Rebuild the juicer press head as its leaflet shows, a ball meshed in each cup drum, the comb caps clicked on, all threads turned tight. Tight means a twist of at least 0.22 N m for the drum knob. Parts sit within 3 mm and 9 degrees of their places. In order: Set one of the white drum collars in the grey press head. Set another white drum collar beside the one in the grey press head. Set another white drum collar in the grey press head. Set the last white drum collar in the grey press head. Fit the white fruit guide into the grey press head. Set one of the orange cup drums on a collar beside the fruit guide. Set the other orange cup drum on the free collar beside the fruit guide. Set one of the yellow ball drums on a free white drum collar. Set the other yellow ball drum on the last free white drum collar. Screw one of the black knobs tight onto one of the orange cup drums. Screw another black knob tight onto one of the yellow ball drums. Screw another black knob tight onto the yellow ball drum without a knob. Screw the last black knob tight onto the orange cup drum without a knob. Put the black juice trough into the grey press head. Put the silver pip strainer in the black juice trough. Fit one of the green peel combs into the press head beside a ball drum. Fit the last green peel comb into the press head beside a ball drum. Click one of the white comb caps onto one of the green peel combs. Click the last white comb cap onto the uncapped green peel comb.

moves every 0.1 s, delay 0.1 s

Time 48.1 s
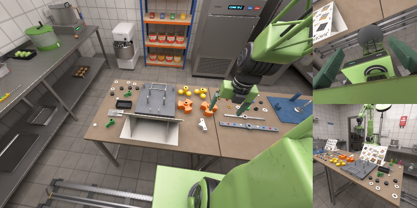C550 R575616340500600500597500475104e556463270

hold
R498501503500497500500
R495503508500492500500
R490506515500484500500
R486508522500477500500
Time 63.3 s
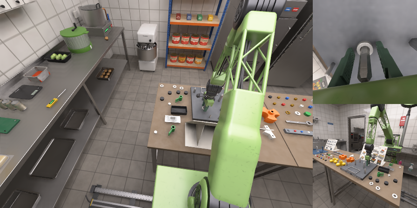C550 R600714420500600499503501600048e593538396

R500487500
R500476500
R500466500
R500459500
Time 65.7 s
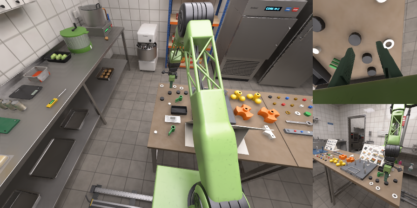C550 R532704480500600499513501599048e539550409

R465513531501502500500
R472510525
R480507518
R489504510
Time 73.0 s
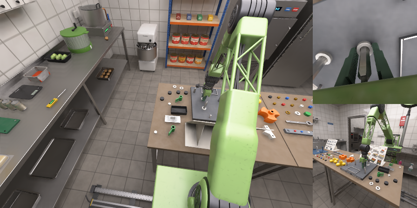C550 R603714445500600500515500599032e592544401

hold
hold
hold
R500500500500500499516
hold
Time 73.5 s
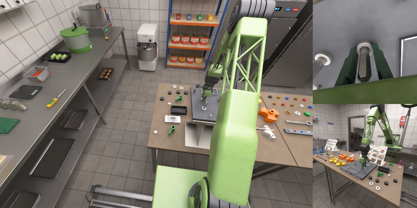C550 R603714445500600500515500599032e592544401

hold
hold
R500499500
R500492500
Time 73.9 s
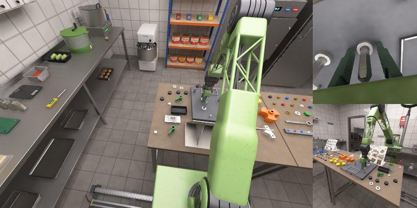C550 R603714444501600500515500599048e591544401

R500484500
R500472500
R500465500
R500459500
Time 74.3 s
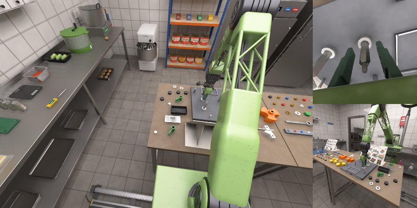C550 R603705444501600500515500599048e590539398

R499459501
R492466509500501500500
R483477518500502500500
R474495527500503500500
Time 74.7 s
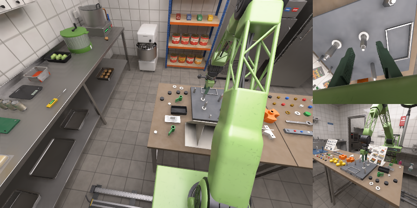C550 R601690447501600500516500599048e587527390

R469509533500503500500
R466518536500503500500
R466521536500503500500
R466521535500503500500
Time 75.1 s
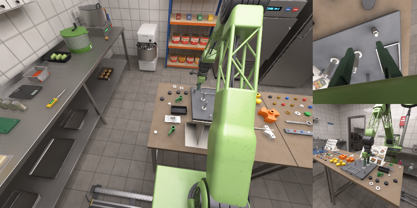C550 R588693461501600500521500598048e578533396

R466522534500503501500
R467524534501503501500
R469523533501503500500
R471522531500503500500
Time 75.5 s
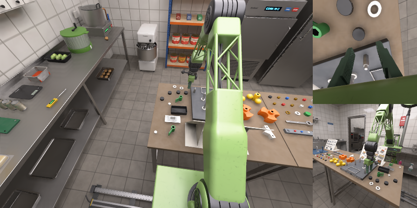C550 R573703476500600500525500597048e568545406

R474519527500502500500
R481514519501501500500
R488509513501501500500
R495504506
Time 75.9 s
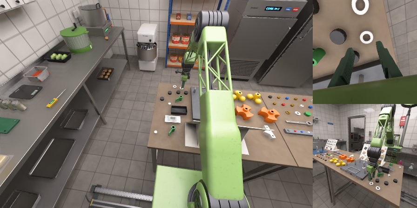C550 R564710486501600500528500596048e561556413

hold
hold
hold
R500501500
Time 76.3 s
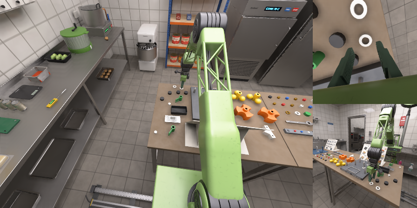C550 R563711487501600500528500596048e560558414

hold
R499501500
hold
hold
hold
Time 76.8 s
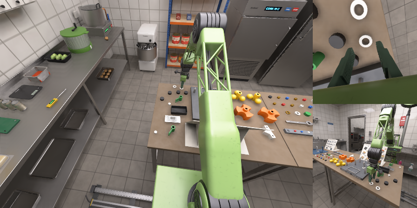C550 R563711487500600500528500596048e559558414

R500506501
R500512502
R500519502
R500521501
R500518500
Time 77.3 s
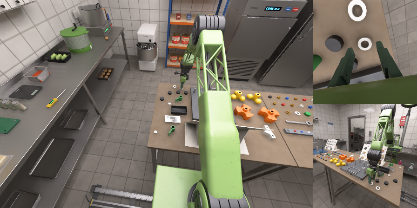C550 R563716487500600500528500596048e560562416

R500513500
R500507500
hold
hold
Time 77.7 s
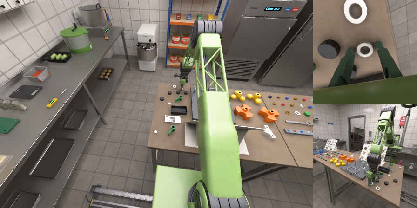C550 R563722487500600500528500596048e560566418

hold
hold
hold
R500499500
hold
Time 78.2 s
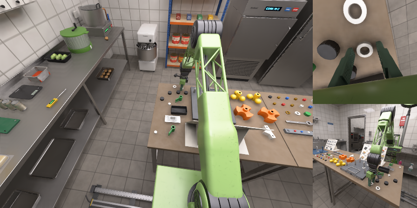C550 R563722488500600500528500596048e560566418

hold
hold
R500500500500500500460
R500500500500500500460
R500500500500500500460
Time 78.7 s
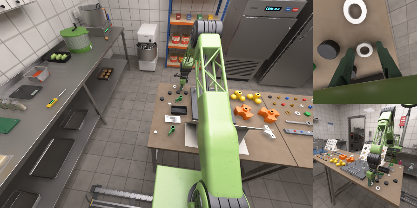C550 R563722488500600500528500596044e560566418

R500500500500500500467
hold
hold
R500495500
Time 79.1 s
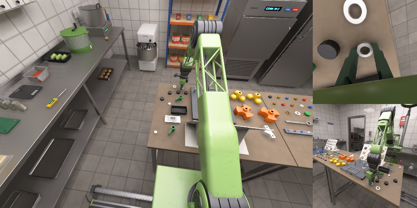C550 R563722488500600500528500596032e560566418

R500487500
R505476497
R513467492
R523463485
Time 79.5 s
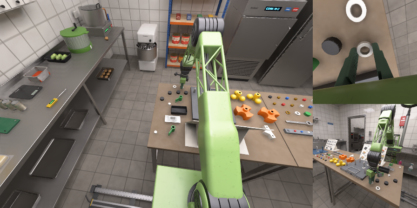C550 R564716487501600500528500596032e560562416

R533466478
R540471474
R543475473
R545479472
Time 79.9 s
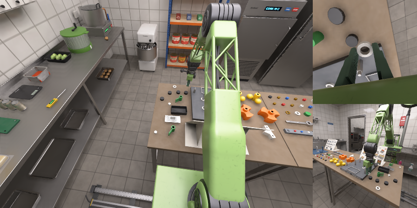C550 R576702479500600500528500596032e569548407

R546483471
R546485470
R546486470
R547487470
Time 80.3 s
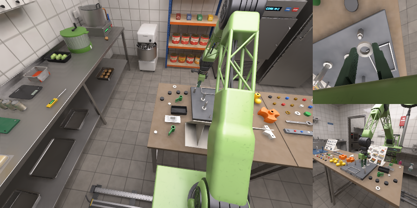C550 R596694466500600500528500596032e582538399

R547489470
R547491470
R547493470
R546494471
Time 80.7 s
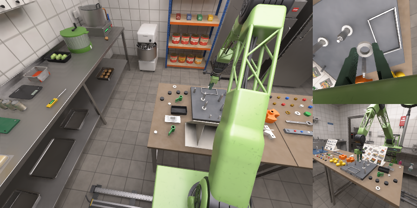C550 R616689453500600500528500596032e595531390

R542496473
R534499478
R523503486
R513504492500500500500
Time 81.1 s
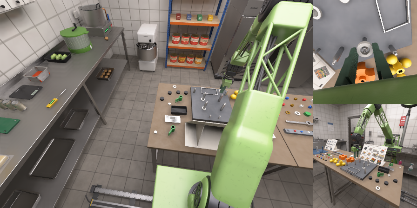C550 R633687442500600500528500596032e607528383

hold
hold
R500500500
hold
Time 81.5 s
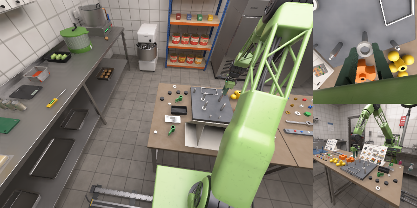C550 R637688440500600500528500596032e610528382

R500503500
R499509500
R500514500
R500515500
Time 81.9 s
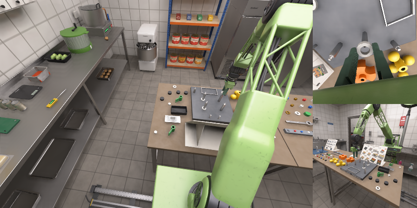C550 R637690440500600500528500596032e611530383

R500514500
R500515500
R500520500
R500527500
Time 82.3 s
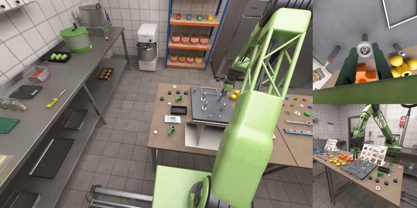C550 R637696440500600500528500596032e612534386

R500531500
R500531500
R500525500
R500518500
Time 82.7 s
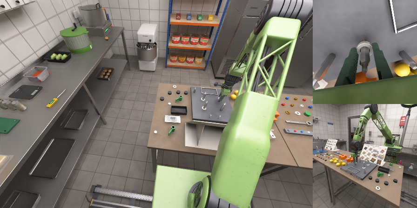C550 R637709440500600500528500596032e614543392

R500510500
hold
hold
hold
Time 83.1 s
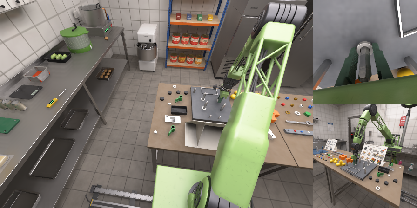C550 R637714440500600500528500596032e615547394

R500500500500500500516
hold
hold
hold
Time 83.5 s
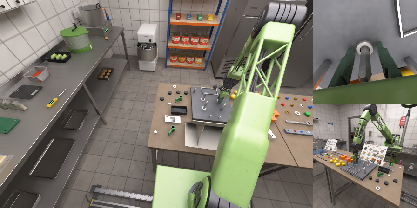C550 R637714440500600500528500596048e615547394

R500495500
R500487500
R500476500
R500465500
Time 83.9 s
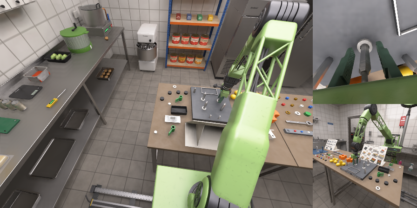C550 R637710440500600500528500596048e615545393

R500457500
R500454500
R492460505
R477471513
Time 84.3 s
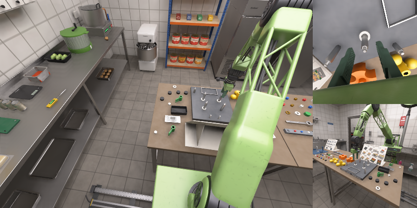C550 R637692440500600500528500596048e611533385

R463486522
R455498527
R452506528
R451509528
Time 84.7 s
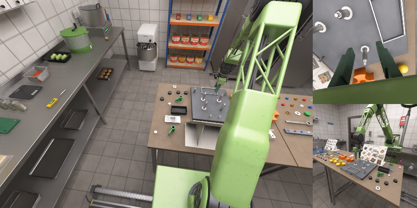C550 R621687450500600500528500596048e600528386

R452511528
R453512529
R452513528
R452514528
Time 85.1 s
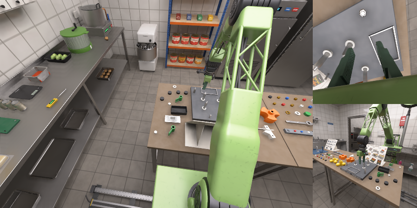C550 R600692462500600500528500596048e586534395

R453514528
R453515528500500501500
R453515528
R453515527
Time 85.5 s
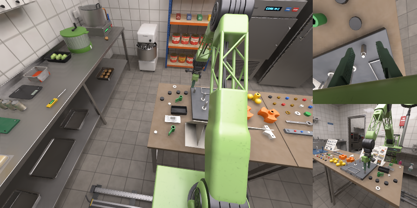C550 R582697472500600500528500596048e573542403

R453516527
R453517527
R455517527
R459516524
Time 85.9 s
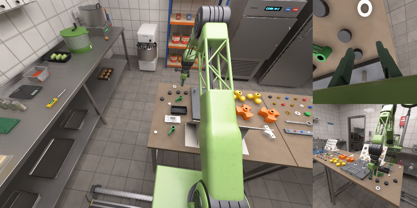C550 R560705485500600499528501596048e559552410

R468513520
R478511513
R488507507
R494503503
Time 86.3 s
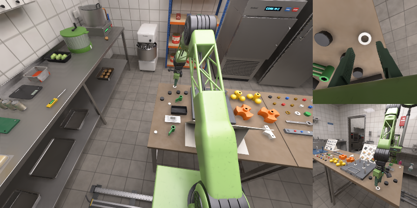C550 R547710493500600500528501596048e550561415

hold
hold
hold
R501506500
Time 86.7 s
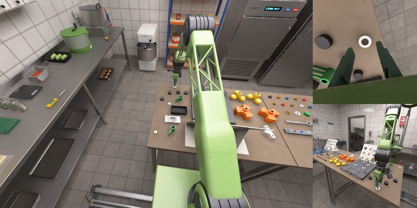C550 R546711493500600500528500596048e549562416

R501513500
R501520500
R500521500
R500518499
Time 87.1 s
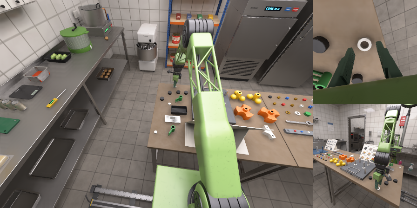C550 R547717493500600500528500596048e549565417

R500514500500500499500
R500507500
hold
hold
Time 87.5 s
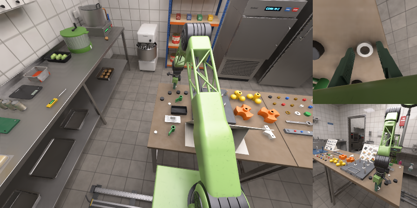C550 R547722493500600500528500596048e549570419

hold
R500500500500500500460
R500500500500500500460
R500500500500500500460
R500500500500500500465
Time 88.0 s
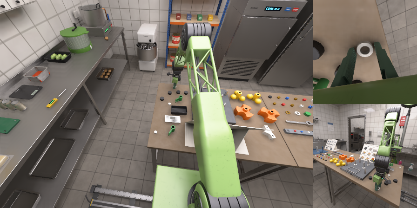C550 R547722493500600500528500596035e549570419

hold
hold
R500496500
R500488500
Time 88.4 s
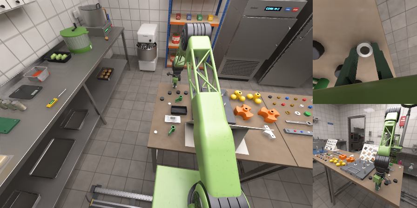C550 R547722493500600500528500596032e549570419

R504478497
R510469492
R518465484
R527467476
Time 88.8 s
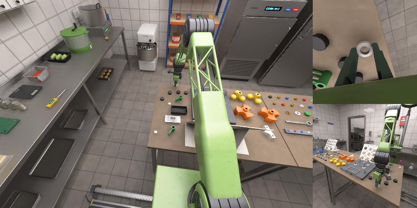C550 R549713491500600500528500596032e550562416

R533473470
R537477467
R537480466
R538483466
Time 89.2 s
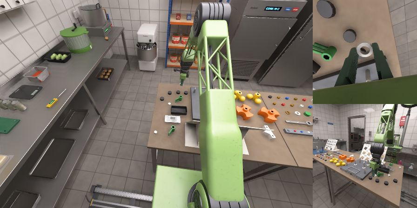C550 R562701480500600500528500596032e559547408

R539486465
R539487465
R539487465
R539489465
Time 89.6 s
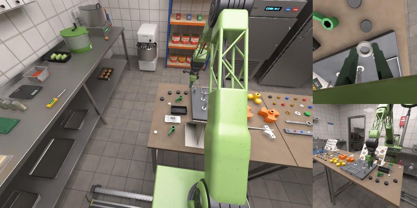C550 R578694465500600500528500596032e570536399

R540490465
R540491464
R540492465
R540493464
